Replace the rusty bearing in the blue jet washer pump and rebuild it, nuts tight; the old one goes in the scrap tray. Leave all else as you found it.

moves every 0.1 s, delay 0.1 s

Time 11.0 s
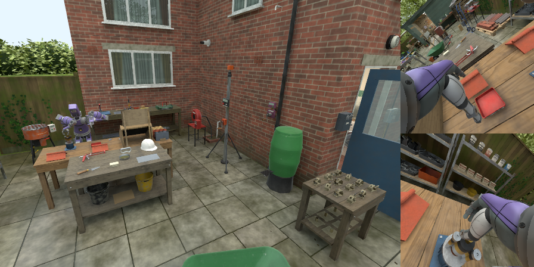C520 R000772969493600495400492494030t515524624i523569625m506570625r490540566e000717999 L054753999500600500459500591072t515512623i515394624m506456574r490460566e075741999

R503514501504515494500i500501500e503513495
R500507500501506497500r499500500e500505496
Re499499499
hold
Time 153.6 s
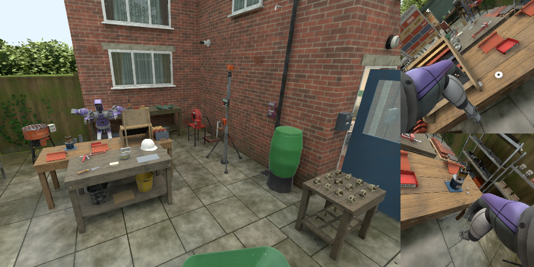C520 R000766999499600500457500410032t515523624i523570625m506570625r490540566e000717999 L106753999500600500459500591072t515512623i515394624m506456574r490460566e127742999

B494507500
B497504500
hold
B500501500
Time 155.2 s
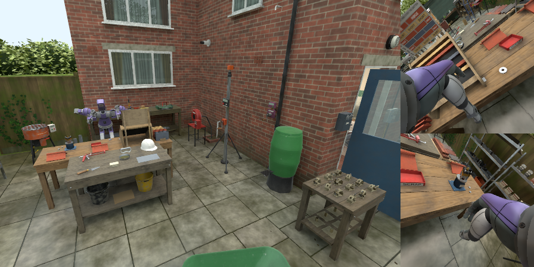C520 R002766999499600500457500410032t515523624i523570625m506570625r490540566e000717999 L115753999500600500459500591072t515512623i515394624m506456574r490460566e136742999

B500514500
B500515500
B500516501
B500517501
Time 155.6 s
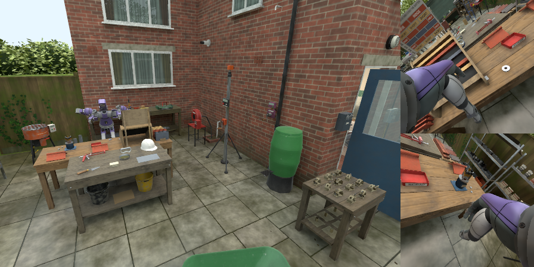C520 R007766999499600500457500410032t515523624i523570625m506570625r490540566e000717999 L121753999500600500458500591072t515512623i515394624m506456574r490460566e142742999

B500518500
B500519500
B500520501
B500521501
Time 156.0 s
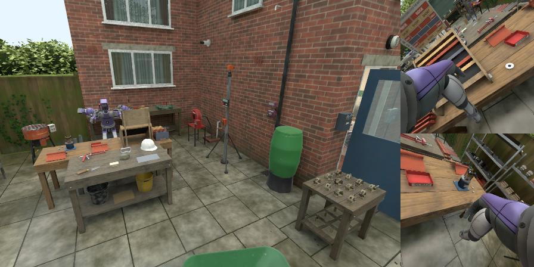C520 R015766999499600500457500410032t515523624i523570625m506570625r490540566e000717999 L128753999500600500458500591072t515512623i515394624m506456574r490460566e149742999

B500522500
B500523500
B499524501
B499524501
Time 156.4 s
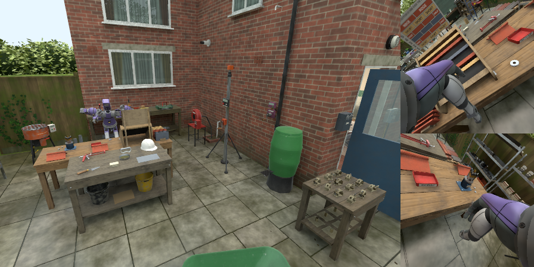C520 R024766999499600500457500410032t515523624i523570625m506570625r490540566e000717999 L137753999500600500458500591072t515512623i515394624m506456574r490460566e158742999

B500525500
B500526500
B500527501
B500528501
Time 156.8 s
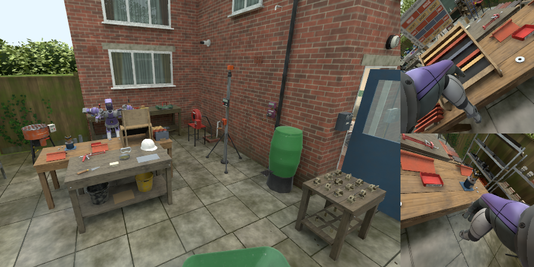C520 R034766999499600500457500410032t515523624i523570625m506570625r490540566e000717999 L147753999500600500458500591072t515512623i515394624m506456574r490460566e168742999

B500528501
B500529500
B500530500
B500531501
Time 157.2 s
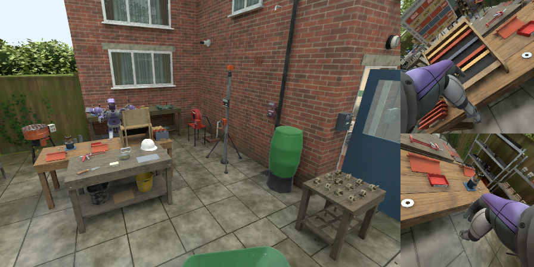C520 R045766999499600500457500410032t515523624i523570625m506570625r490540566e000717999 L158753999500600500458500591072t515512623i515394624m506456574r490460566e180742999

B499532501
B499532501
B500532501
B500534501
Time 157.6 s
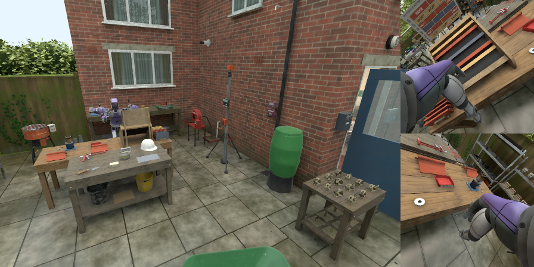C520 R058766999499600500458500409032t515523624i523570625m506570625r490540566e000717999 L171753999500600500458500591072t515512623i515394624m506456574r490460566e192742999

B500534500
B500534500
B500535501
B500536501
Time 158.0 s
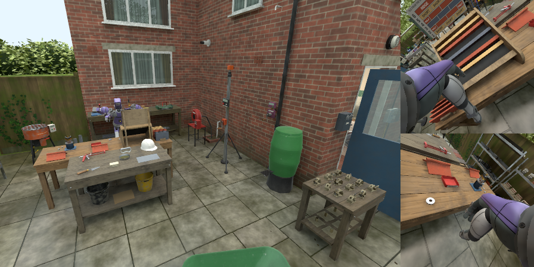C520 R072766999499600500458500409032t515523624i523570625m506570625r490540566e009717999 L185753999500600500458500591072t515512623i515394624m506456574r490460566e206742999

B500537501
B499537501
B499537501
B500538501
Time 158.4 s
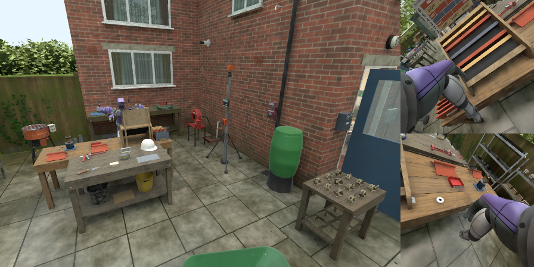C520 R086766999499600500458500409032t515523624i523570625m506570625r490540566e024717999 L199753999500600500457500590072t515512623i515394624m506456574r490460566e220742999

B500538501
B500539501
B500540501
B500539501
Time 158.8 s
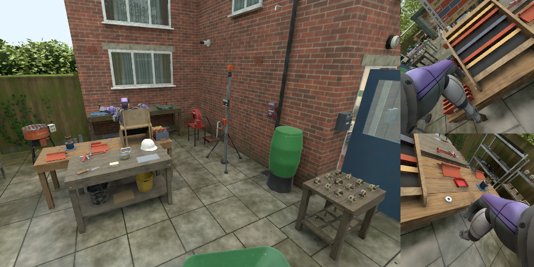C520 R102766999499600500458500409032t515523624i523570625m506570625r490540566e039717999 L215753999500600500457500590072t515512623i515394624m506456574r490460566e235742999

B500539501
B500540500
B499541500
B499541501
